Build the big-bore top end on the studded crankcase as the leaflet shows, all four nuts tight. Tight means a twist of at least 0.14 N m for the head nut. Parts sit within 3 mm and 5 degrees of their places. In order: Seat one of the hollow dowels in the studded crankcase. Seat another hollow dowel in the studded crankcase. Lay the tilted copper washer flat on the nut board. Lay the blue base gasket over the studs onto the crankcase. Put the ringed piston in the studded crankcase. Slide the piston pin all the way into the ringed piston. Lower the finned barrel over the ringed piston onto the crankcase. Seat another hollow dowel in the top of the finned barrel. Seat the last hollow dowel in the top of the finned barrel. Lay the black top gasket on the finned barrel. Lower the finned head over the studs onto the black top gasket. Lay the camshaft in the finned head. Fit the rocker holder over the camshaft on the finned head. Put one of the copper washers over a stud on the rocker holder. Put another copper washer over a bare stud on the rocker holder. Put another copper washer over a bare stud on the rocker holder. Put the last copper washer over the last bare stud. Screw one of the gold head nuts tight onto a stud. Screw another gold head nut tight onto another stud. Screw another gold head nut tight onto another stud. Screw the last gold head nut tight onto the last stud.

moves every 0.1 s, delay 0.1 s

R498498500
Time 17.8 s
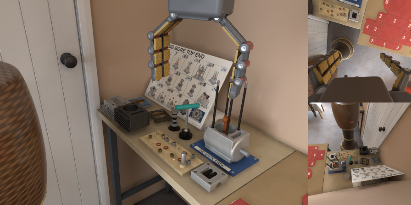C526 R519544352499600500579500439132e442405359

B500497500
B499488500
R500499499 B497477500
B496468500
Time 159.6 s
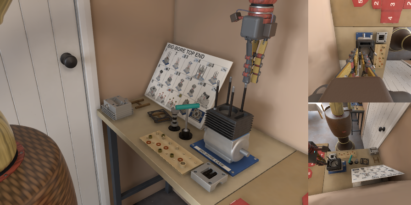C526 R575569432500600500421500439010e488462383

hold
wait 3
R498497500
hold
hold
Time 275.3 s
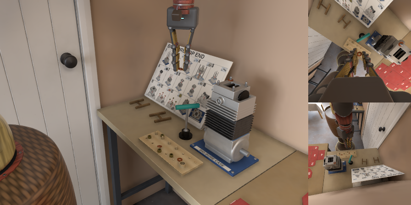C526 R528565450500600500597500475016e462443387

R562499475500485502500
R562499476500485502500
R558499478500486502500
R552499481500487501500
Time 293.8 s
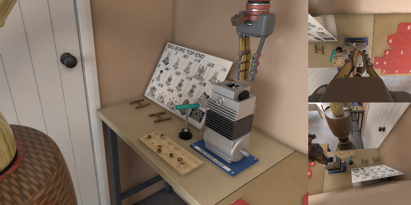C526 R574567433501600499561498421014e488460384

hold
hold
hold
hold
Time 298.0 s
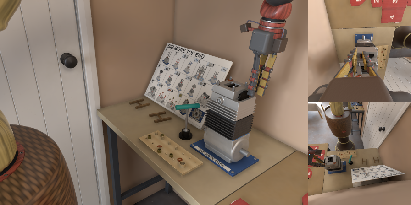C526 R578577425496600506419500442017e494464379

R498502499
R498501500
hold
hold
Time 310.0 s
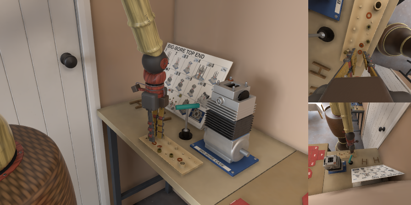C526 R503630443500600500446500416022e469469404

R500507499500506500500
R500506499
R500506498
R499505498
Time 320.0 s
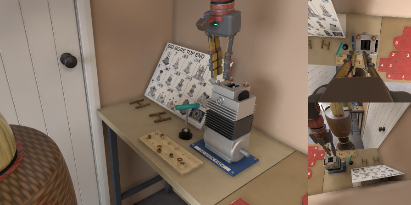C526 R546565435512599510569499427021e464442376

R433500505497489503500
R434506505498489503500
R438515504498489503500
R449532503497489503500
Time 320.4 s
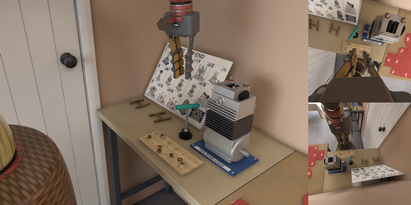C526 R521568437508599508578499438021e453438374

R462548502497489503500
R479560501497489503500
R492564500497489503500
R498565499498489503500
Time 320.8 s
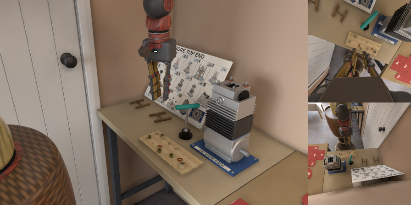C526 R508590438504600504587499451021e453442381

R500564498498490502500
R500560497498490501500
R500555498499491500500
R500543498499494500500
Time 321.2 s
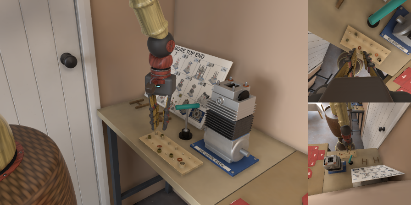C526 R507617438500600500594500466021e466458394

R500530498500497500500
R501514500501499499500
R500504499
hold
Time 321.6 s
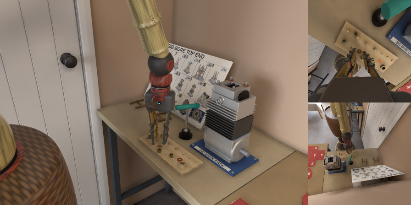C526 R507629438500600500595500470021e471468400

hold
hold
hold
R502499499
hold
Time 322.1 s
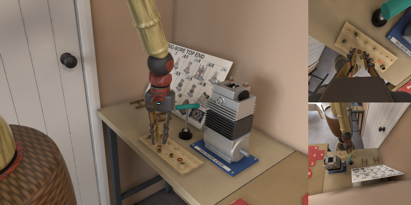C526 R507629438500600500595500469021e471468400

hold
hold
R499502500500496500500
R498506500500493500500
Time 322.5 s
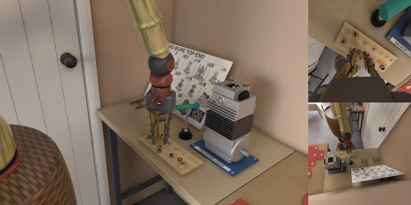C526 R508629438500600500595500469021e471468400

R498508500500495500500
R498507499500497500500
R499506499
R500505499
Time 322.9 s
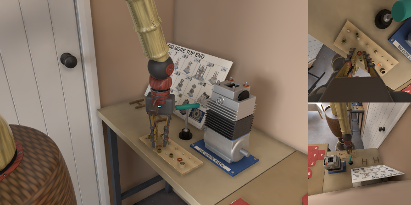C526 R507633438500600500597500477021e472471402

R500503499
hold
R500499499500500500492
R500499499500500500493
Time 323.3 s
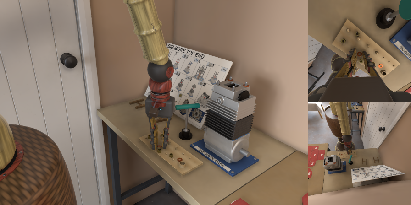C526 R507634438500600500597500477021e473472402

hold
hold
hold
hold
hold
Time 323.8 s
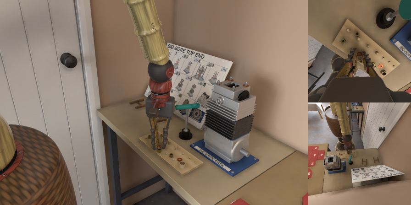C526 R507635438500600500597500477016e473472402

hold
R499487499500499500500
R499473499500498500500
R500457500501494500500
R499446499501489500500
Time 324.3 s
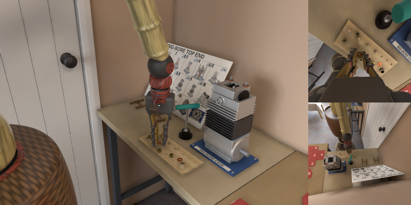C526 R507627438500600500598500480016e469465398

R500437499502486500500
R500434499502484500500
R500433500501484500500
R501433500501484501500
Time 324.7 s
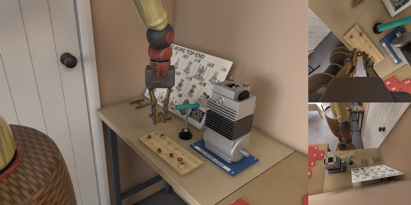C526 R507601438501600503600499501016e458448386

R507434500501484501500
R516437499501484501500
R532447498501484501500
R548461497501485501500
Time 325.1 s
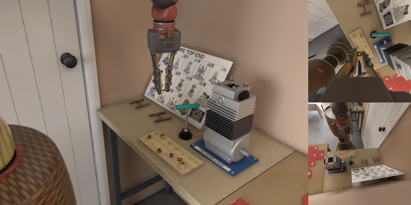C526 R510576438499600505598499522016e452440378

R560478497501485501500
R565491497501484501500
R563497496502485501500
R556499496502487500500
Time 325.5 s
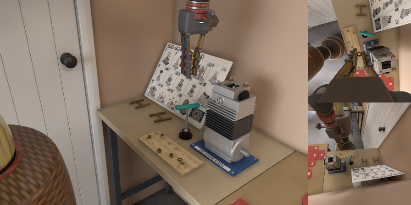C526 R538565437495600507589501546016e468446379

R540503496501490499500
R524507497501493499500
R510504499
Re508502506
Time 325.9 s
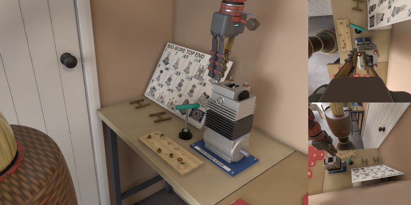C526 R553567436493599508582501557016e477451380

hold
hold
R498502501
R497504501
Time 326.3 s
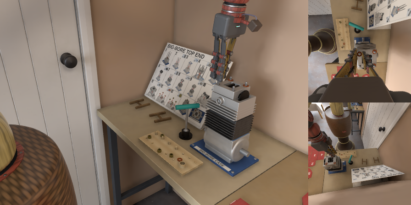C526 R554568436494600508582500558016e477451381

R497503501
R498500500
hold
hold
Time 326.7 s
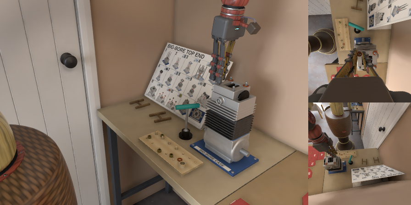C526 R553569437494600508582500558016e477452381

hold
hold
hold
R497498500
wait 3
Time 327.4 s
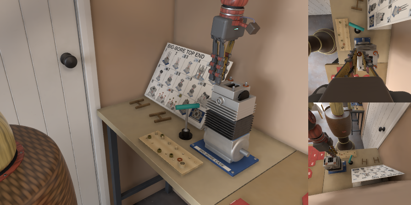C526 R553569436494600508582500558016e477452381

R499498499
hold
R499499499
R499499499
R499499499
R500499498
R500499498501500501500
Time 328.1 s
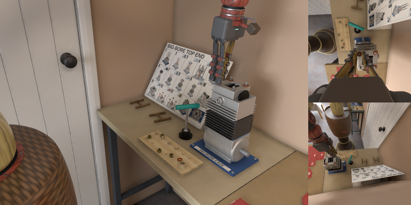C526 R553570436494600508582500558016e478452381

R499499499503500502500
R499499499504500503500
R499500499504500503500
R499500499504500502500
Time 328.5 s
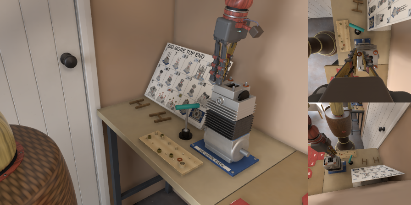C526 R554570436491599512582500558016e479452380

R499500499503500502500
hold
hold
R498498500
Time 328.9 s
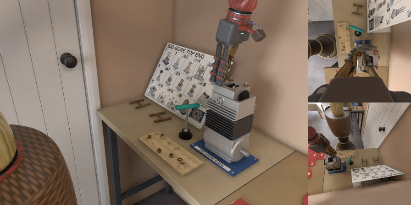C526 R554571436488598516582501558016e480453379

hold
R498498500500500499508
hold
R498498500500500500500
hold
